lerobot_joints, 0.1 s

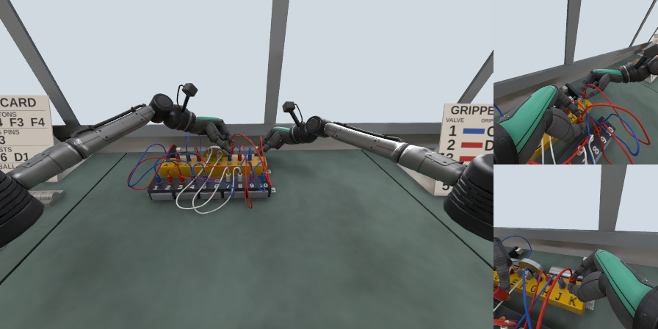R joints 100 32 -94 59 114 -32 28, 746 -83 102, 0 69 -72, 100 0 1, 2, tips 16 35 124, 15 60 126, 7 45 64, -10 42 57, -21 41 52. L joints 97 26 -77 55 119 -54 8, 687 23 151, -28 -63 -72, -91 41 0, 7, tips 16 -26 125, 17 -52 125, 6 -45 64, -10 -42 57, -22 -42 52. Torso joints 171. Base. Camera 191 -4 429, 81 -4 -58, -4 -100 1
{"right_j1.pos": 99.9, "right_j2.pos": 31.8, "right_j3.pos": -93.9, "right_j4.pos": 58.8, "right_j5.pos": 114.5, "right_j6.pos": -32.4, "right_j7.pos": 28.2, "right_grip.pos": 2, "right_thumb_x.pos": 16.0, "right_thumb_y.pos": 35.1, "right_thumb_z.pos": 124.4, "right_index_x.pos": 15.4, "right_index_y.pos": 60.0, "right_index_z.pos": 126.3, "right_middle_x.pos": 6.9, "right_middle_y.pos": 44.9, "right_middle_z.pos": 63.9, "right_ring_x.pos": -10.0, "right_ring_y.pos": 42.4, "right_ring_z.pos": 57.1, "right_little_x.pos": -21.5, "right_little_y.pos": 41.4, "right_little_z.pos": 51.8, "left_j1.pos": 96.6, "left_j2.pos": 26.2, "left_j3.pos": -77.2, "left_j4.pos": 54.8, "left_j5.pos": 119.0, "left_j6.pos": -54.4, "left_j7.pos": 7.6, "left_grip.pos": 7, "left_thumb_x.pos": 15.7, "left_thumb_y.pos": -26.0, "left_thumb_z.pos": 124.6, "left_index_x.pos": 16.7, "left_index_y.pos": -51.6, "left_index_z.pos": 124.9, "left_middle_x.pos": 6.5, "left_middle_y.pos": -44.7, "left_middle_z.pos": 64.1, "left_ring_x.pos": -9.8, "left_ring_y.pos": -42.4, "left_ring_z.pos": 56.8, "left_little_x.pos": -22.2, "left_little_y.pos": -41.8, "left_little_z.pos": 51.6, "t1.pos": 170.5, "forward.pos": 0.0, "left.pos": 0.0, "turn_left.pos": 0.0}

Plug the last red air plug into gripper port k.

{"right_j1.pos": 99.7, "right_j2.pos": 33.6, "right_j3.pos": -95.1, "right_j4.pos": 62.3, "right_j5.pos": 111.6, "right_j6.pos": -28.2, "right_j7.pos": 29.0, "right_grip.pos": 0, "right_thumb_x.pos": 17.0, "right_thumb_y.pos": 45.0, "right_thumb_z.pos": 121.4, "right_index_x.pos": 16.6, "right_index_y.pos": 50.5, "right_index_z.pos": 123.4, "right_middle_x.pos": 6.8, "right_middle_y.pos": 44.9, "right_middle_z.pos": 64.1, "right_ring_x.pos": -10.1, "right_ring_y.pos": 42.3, "right_ring_z.pos": 56.5, "right_little_x.pos": -21.1, "right_little_y.pos": 41.5, "right_little_z.pos": 51.9, "left_j1.pos": 96.6, "left_j2.pos": 26.2, "left_j3.pos": -77.2, "left_j4.pos": 54.8, "left_j5.pos": 119.0, "left_j6.pos": -54.4, "left_j7.pos": 7.6, "left_grip.pos": 0, "left_thumb_x.pos": 17.1, "left_thumb_y.pos": -33.4, "left_thumb_z.pos": 123.1, "left_index_x.pos": 17.8, "left_index_y.pos": -44.6, "left_index_z.pos": 122.8, "left_middle_x.pos": 6.5, "left_middle_y.pos": -44.6, "left_middle_z.pos": 64.1, "left_ring_x.pos": -9.9, "left_ring_y.pos": -42.4, "left_ring_z.pos": 56.8, "left_little_x.pos": -21.9, "left_little_y.pos": -41.8, "left_little_z.pos": 51.7, "t1.pos": 170.6, "forward.pos": 0.1, "left.pos": 0.0, "turn_left.pos": 0.0}
